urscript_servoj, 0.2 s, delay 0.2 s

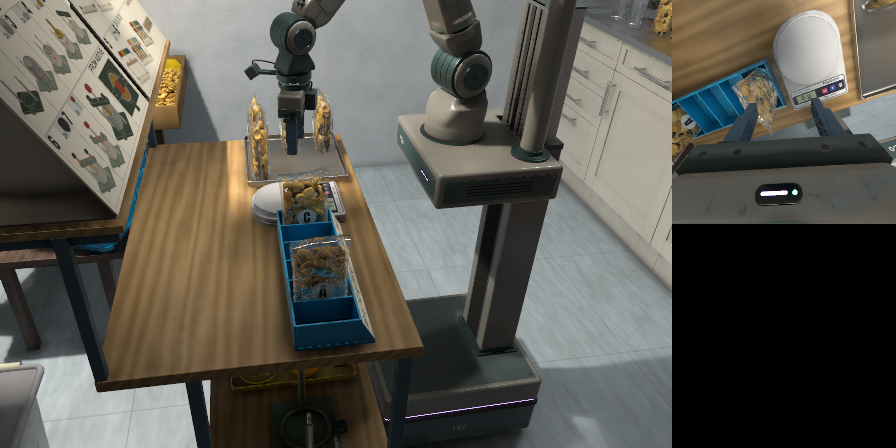R joints -14 19 8 113 -4 48 42, 477 159 213, 0 -1 -100, -30 -95 1, 70. Torso joints 595. Base. Camera 601 1286 747, -16 -82 -55, -98 18 1
servoj([-0.2463, 0.3367, 0.1434, 1.9665, -0.0713, 0.8437, 0.7371])
rq_move(94)
set_torso([0.595])
set_base([0.000, 0.000, 0.0000])

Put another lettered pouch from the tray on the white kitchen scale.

servoj([-0.1832, 0.3306, 0.0513, 1.9845, -0.0317, 0.8262, 0.8696])
set_base([0.000, 0.000, -0.0001])
